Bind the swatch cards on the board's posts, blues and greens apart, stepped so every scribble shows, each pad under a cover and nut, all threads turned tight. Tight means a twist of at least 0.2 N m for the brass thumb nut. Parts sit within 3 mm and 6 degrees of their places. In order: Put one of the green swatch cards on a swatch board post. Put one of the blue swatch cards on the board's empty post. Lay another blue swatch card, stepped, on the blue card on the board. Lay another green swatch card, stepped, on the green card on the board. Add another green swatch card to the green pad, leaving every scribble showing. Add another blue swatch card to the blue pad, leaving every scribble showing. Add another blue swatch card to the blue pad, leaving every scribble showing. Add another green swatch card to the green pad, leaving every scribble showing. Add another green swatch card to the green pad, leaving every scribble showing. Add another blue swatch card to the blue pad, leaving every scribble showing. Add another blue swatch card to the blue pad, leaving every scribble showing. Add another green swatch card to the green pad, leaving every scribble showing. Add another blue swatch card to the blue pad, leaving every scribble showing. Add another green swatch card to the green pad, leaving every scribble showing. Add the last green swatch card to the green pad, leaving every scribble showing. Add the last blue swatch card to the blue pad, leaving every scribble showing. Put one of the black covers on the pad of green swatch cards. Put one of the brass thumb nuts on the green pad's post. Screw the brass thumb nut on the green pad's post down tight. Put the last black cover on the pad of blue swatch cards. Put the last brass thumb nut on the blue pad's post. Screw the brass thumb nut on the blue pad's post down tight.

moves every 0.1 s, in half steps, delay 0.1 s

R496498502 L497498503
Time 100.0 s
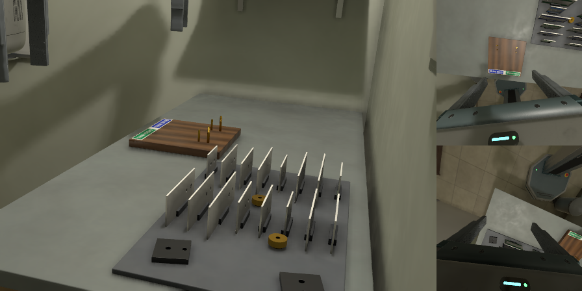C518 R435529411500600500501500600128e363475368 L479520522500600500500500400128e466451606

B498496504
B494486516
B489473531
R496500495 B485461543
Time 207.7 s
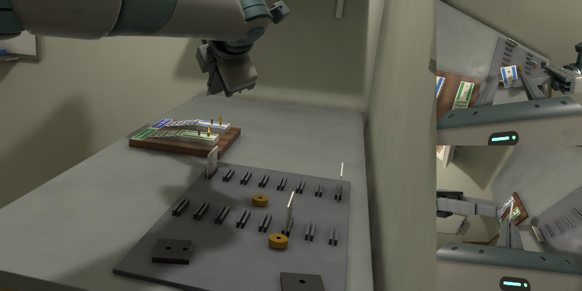C518 R500542473491553584542579455001e445499358 L505533481541580456508449415063e435472584

R497496503503500501500
hold
hold
R496498500 L503508497500498500500
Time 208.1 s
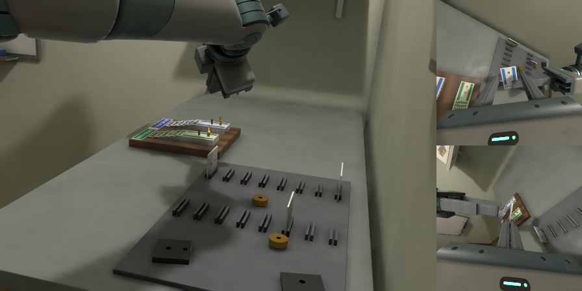C518 R500541474491551585541580456001e444499357 L505533481541580456509449415063e435472584

L511518491
L515524489e509512476
L515524489500498500500e509514476
L510522489
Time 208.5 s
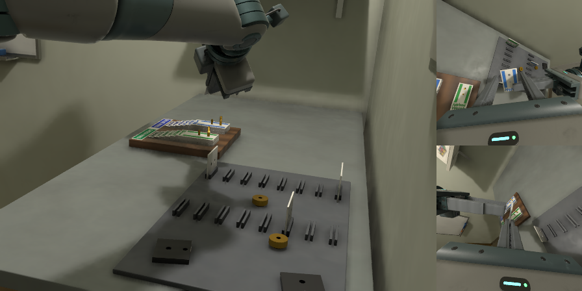C518 R499541473491551585541580456001e444499357 L507536479541580456509449415063e436474582

L509518490
L504510494
L499504498500500500482
hold
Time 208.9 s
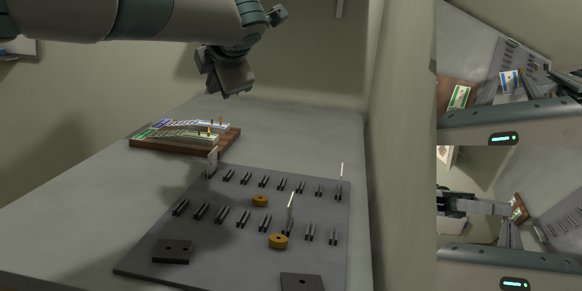C518 R499541473491551585541580456001e444499357 L509540477541580457510449415062e437476579

L496498502
hold
R498496501499502498521 L498498501499500498494
hold
R496498502
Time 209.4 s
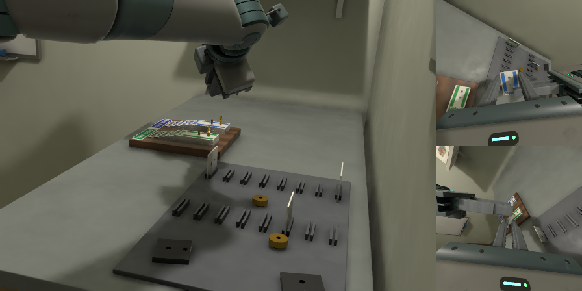C518 R500541473491551585541580456022e444499357 L509540477541580456510449415050e437476579

R496498502500500500500 L496496502500500500500
R497496499 L496498506
R499486483 L494508525506506504500
R503478463497498499500 L492520552515512509500
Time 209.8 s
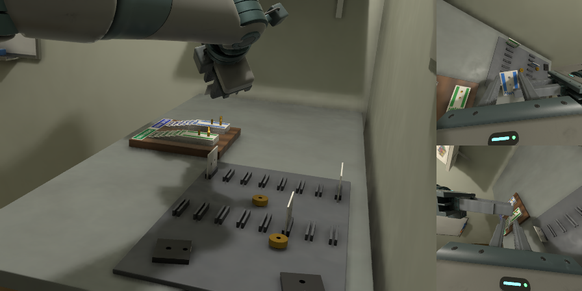C518 R500541473491551585541580456022e444499357 L509540478541580456510449415050e437476579

R523480448488492492500e506484504 L488536586526520515500
R545494445476482486500e531482526 L486548616532526518500
R567514453464474479500e561484554 L486558635538532522500
R581530462456468474500e576482571 L484562647541534523500
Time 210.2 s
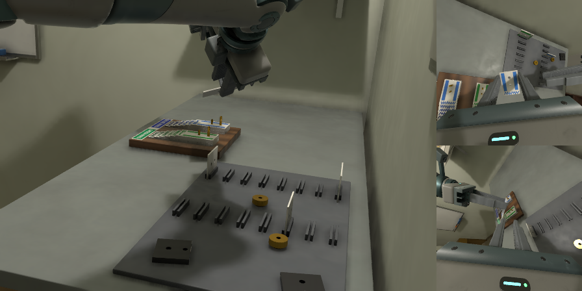C518 R505539464489559580548574452022e444497357 L507547493529589466502463407050e436477583

R588538467452464471500 L484562651544536524500
R593540467449464470500 L484560651544534524500
R592540466449464470500 L484556641541532523500
R594538465449464470500 L485554625538528520500
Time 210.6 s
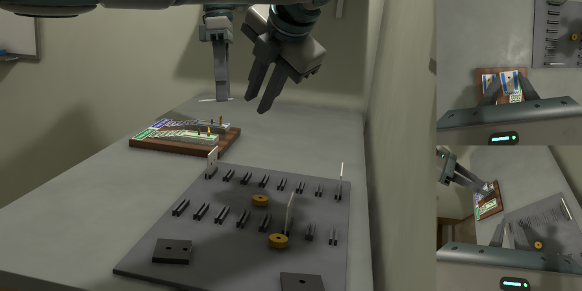C518 R521546458486580558569550448022e457494370 L506558520509598485485487402050e436480586

R594538465449464468500 L489552588528520514500
R596536466449466468500 L493548549517512508500
R598536465449466468500 L496532519
R598534465449466470500 L497514508
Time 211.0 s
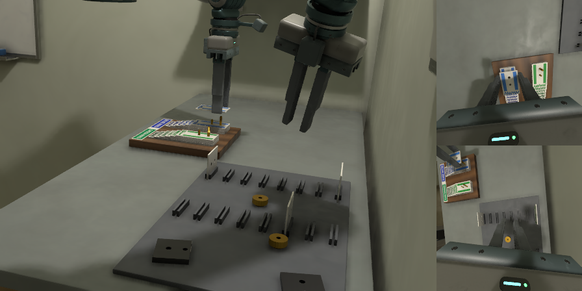C518 R538553451493595529586521454022e468490386 L504568534500600500474500403050e437483585

R591540468452466471500
R577546472458470475500
R551550482470480483500
R526548490484490489500
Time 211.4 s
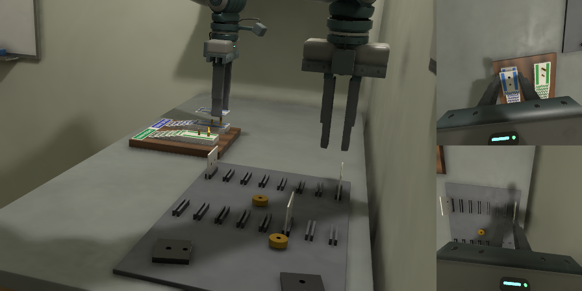C518 R554561446504600502595496470022e475489401 L504569535500600500474500403050e437484584

R507534497493496494500
R500516500
hold
hold
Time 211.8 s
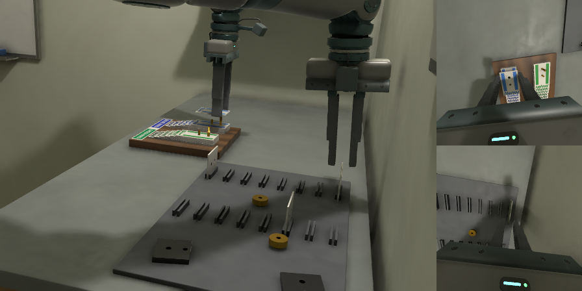C518 R556566445507600498596492473022e476491404 L504569534500600500474500403050e437484584

hold
R496510502 L498502501
R496522502499500498500 L499508498
R496532502 L499510498
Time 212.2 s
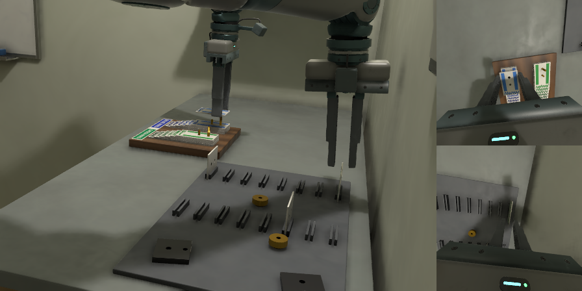C518 R556567445508600498596492473022e477492404 L505569534500600500474500403050e437485584

R496532502 L499512498
R496530502 L498514501
R496524502 L496520502
R496514502 L496522502
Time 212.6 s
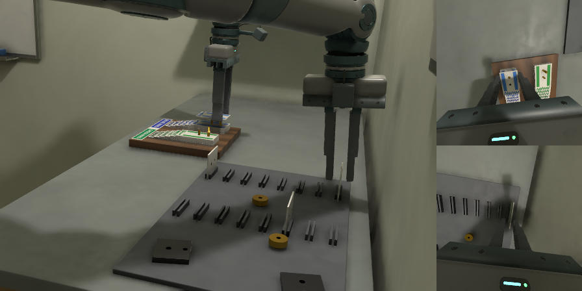C518 R556574445508600497596491473022e476495404 L505572534500600500474500403050e437486583

L496522502
L498514501
R496498502500500500478 L496506500500500500513
hold
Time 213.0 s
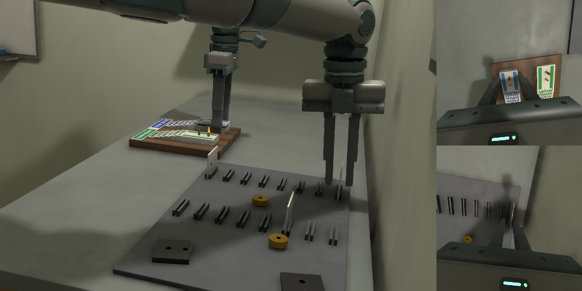C518 R556575445508600497596491473022e477496405 L505576534500600500474500403052e437489583

hold
R496496502
R496492502 L498496501
R496472502 L498476501
R495446502502500499500 L498452496499500498500
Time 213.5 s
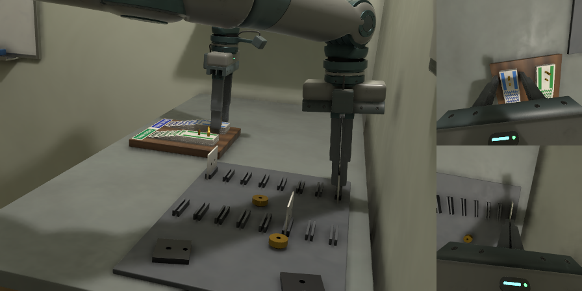C518 R556575445508600498596492473001e477496405 L505576534500600500474500403063e437489583

R484416507507504501500 L495426474490494493500
R466402513514510507500e495456485 L493410444482486488500e494452511
R442414526524518515500 L493406411471476484500
R417436539537526523500 L493408387465472481500
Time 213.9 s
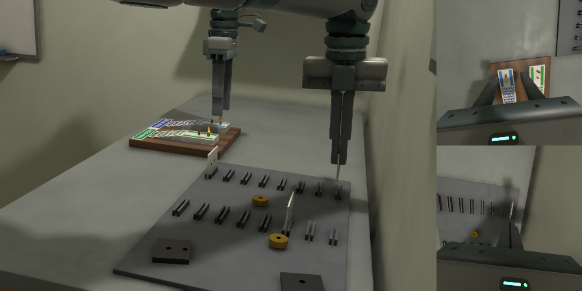C518 R554564446507600501595494470001e476490401 L505565530503600496477496403063e436483585

R403458548545532528500 L494412373460470478500
R397468550548536529500 L495410371459468477500
R396470551549536531500 L493410372457468477500
R396470553551536530500 L493408376457468477500
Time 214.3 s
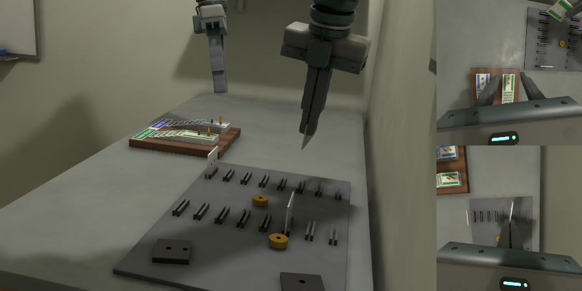C518 R539554453495597525588516455001e470489390 L504550508518595476494477403063e435476588

R396468553551536532500 L493416385461472480500
R396468553551536532500 L495428399466476482500
R397466550551536532500 L501456423476482486500
R401466548551536530500 L506482449485488491500
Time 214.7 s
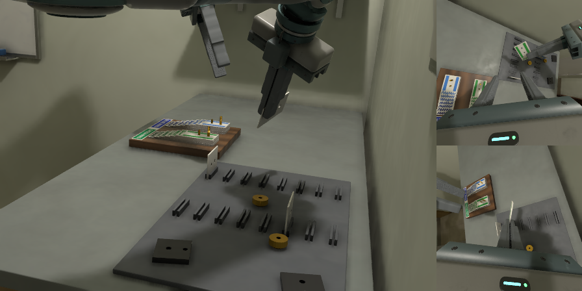C518 R522549462488583554571546447001e461494375 L504535488536584460506455411063e434471587

R408466545548534529500 L504500474
R418468541544530526500 L500502491
R435474536536524521500
R452482526525518517500
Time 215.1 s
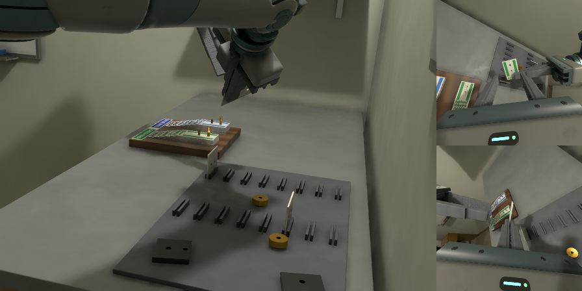C518 R506544470489562578550571451001e449499361 L505533480541580457509449414063e435471584

R472488515516510511500
hold
hold
hold
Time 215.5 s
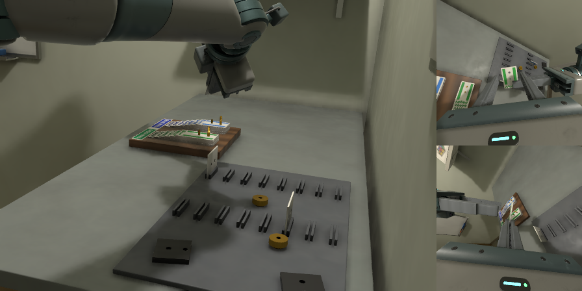C518 R500541473491551585541580456001e444500357 L505533481541580457509449414063e435471584

hold
R496498502 L502506495
L509516490
L513524485
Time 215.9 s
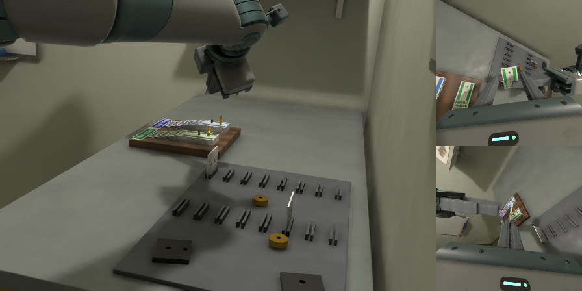C518 R500541473491551585541580456001e444500357 L505533480541580457509449414063e435472584

L516524486498502501500e510520478
L511522486
L509518491
L502510495
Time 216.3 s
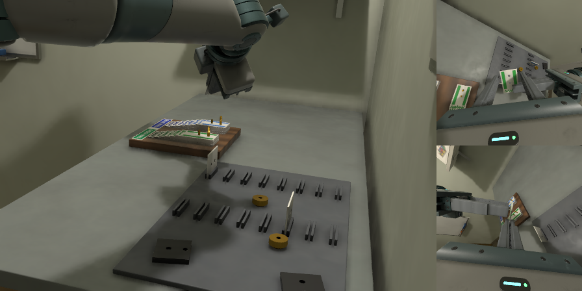C518 R500541473491551585541580456001e444500357 L508538478540580456509449415063e437475580

L499502498501500497482
hold
hold
hold
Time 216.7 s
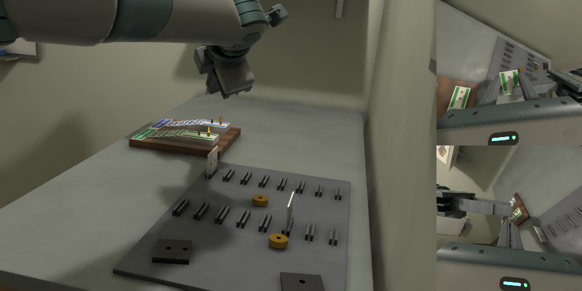C518 R500541473491551585541580456001e444500357 L509540477540580456508449414049e437475579

R496498502500500500521
L498498501500500500494
hold
hold
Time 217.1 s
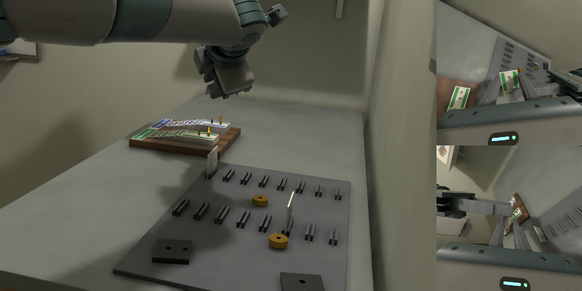C518 R500541473491551586541580456022e444500357 L509540477541580456508449414050e437475579

R497496499 L495500504
R499486483 L491508515506504504500
R501478467497498499500 L486520528514510507500
R500480456489490494500 L479534547524520514500
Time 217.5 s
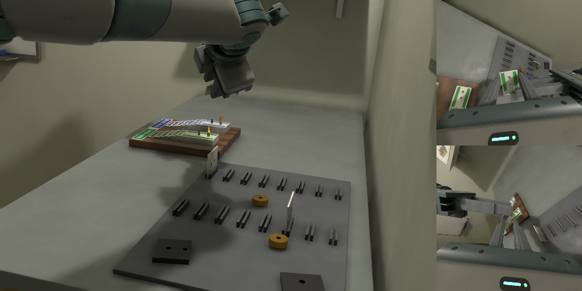C518 R500540472491551585541580456022e443500356 L509541478539581457508451413050e437475579

R497492458477482488500 L471548563532526518500
R496512471467472480500 L469558577538530522500
R493528485459468477500e546480539 L466564585544534524500
R493538494454464475500 L465564588544536526500
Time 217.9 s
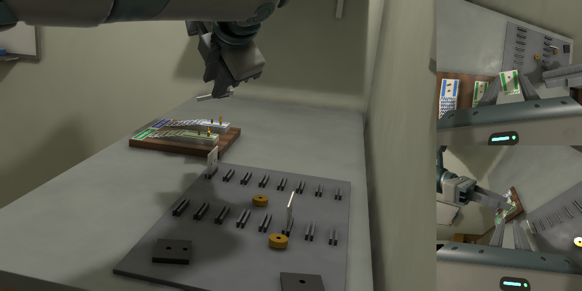C518 R500540465486563576553570451022e444498356 L504549489524592469497469405050e438477579

R493540494453464473500 L466562590544534524500
R495540494453462473500 L467560583541532523500
R495538494453462473500 L471558572537528519500
R497536493453462473500 L480552548525518513500
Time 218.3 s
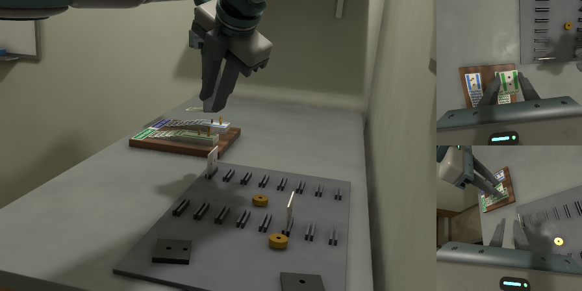C518 R499548464484584551573545449022e452494364 L499561504505599491480492402050e439479574

R499534494453464473500 L490546526514510507500
R499532494453464473500 L494530511
R499532494454464475500
R499540494457466477500e541488558
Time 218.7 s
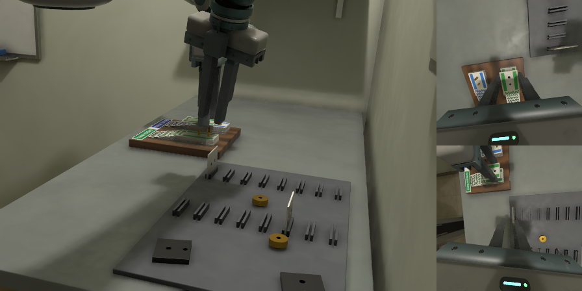C518 R499555462490597522589518459022e460492373 L497569509500600500474500403050e440483570

R499548494462472480500
R500552496476480485500
R499548498488490492500
R498532501
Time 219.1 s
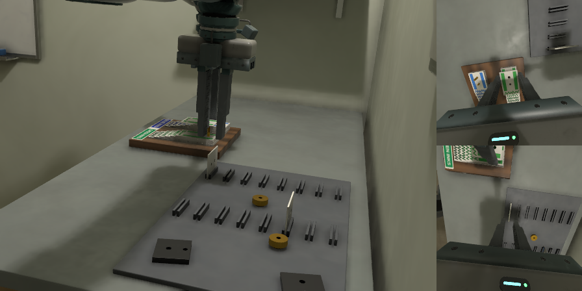C518 R500563461500600501596501472022e466491382 L497569509500600500474500403050e440483570

hold
R496502502
hold
hold
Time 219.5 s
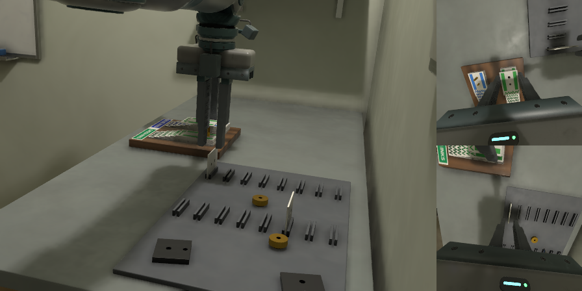C518 R500567461500600500596500473022e467493383 L497569509500600500474500403050e440483570

R496510502 L499502503
R496522500 L501506502
R496530500 L501510502
R496530502499500498500 L500512500
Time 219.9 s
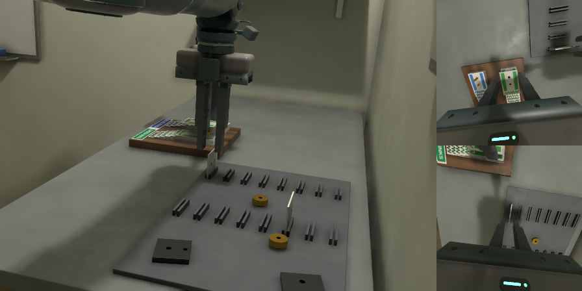C518 R500569461500600500596500473022e467494383 L498570509500600500474500403050e440483570

R496528502 L498516501
R496524502 L496520502
R496516502 L496522502
L496522502
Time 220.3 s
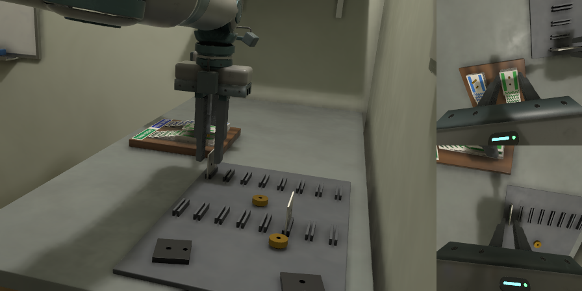C518 R499574461500600500596500473022e467496383 L498573509500600500474500403050e441485569

L496514502
R496498502500500500478 L496506502502500499513
hold
hold
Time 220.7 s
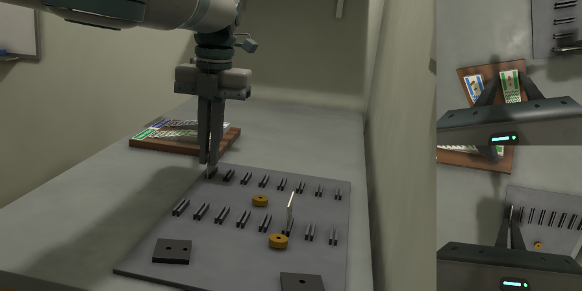C518 R499575461500600500596500472002e467497383 L498576509500600500474500403063e441487569

hold
R498494501 L498492501
R498474501 L498472501
R496450502 L498446496497498499500
R495420504503504503500 L500418480486490493500
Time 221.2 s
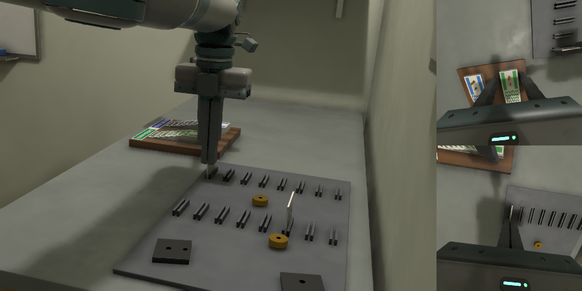C518 R499574461500600500596500472001e467496383 L498575509500600501474501404063e441486569

R496402506512510508500 L504400459474480485500
R495412513524520515500e485472476 L508390439462470480500e485450546
R496432519535528519500 L511390427456464476500
R495454524542534525500 L513390420451462474500
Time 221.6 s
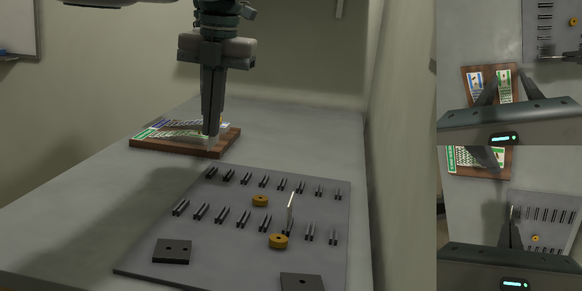C518 R499560462497600507594505467001e465491381 L499559503508599488484490402063e439478575

R497464523546536525500 L514392419450462472500
R500470524546538525500 L513398426451464474500
R500470524546538525500 L513410435457468477500
R501468526546538525500 L511440447469478483500
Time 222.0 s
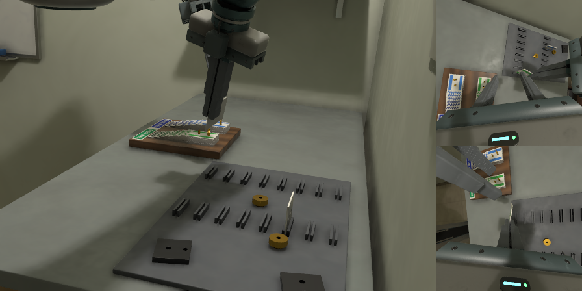C518 R499553466486593534583530453001e460493373 L502540489530589465502463407063e436471583

R500466524548538525500 L512472462480486489500
R502466523548538525500 L507494477
R505464522546536525500
R504466520544534524500
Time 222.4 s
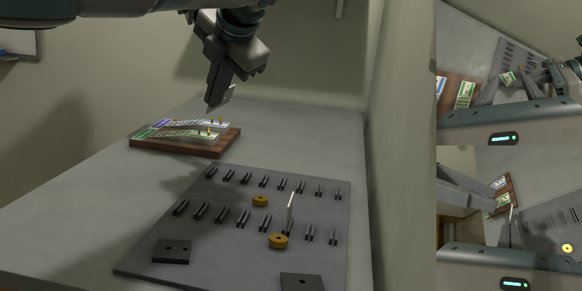C518 R499547470484576563564556448001e453497365 L505533481540580457509449414063e435470584

R504468518540532522500
R502474514531526517500
R502482510523518512500
R501490506514510507500
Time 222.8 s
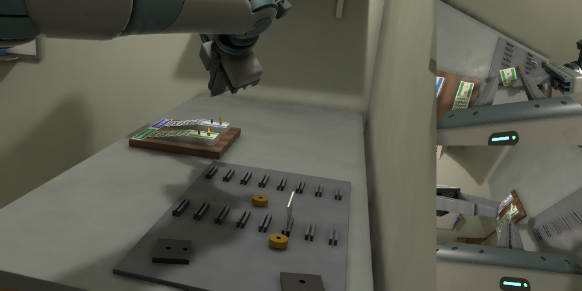C518 R501542473489557582545576453001e446500359 L505533481541580456509449414063e435470584

hold
hold
R496496502
hold
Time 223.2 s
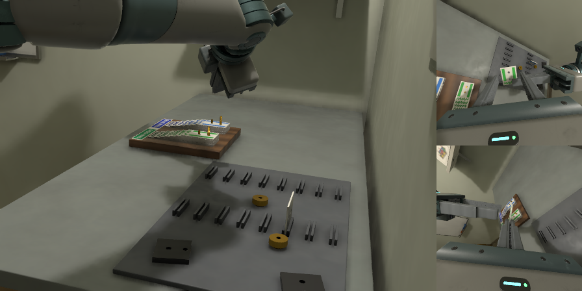C518 R501541474492551586541580456001e445501358 L505533481541580456509449414063e435470584

hold
hold
R496498502 L505506498
L512516492
L515524489
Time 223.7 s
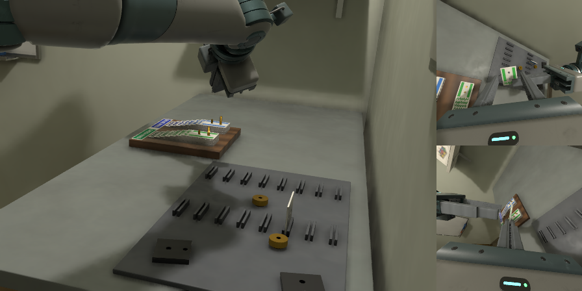C518 R501541474492551586541580456001e445501358 L505533480541580456508449414063e435471584

L514524487
L510522489
L508518492
L502510495499498498500
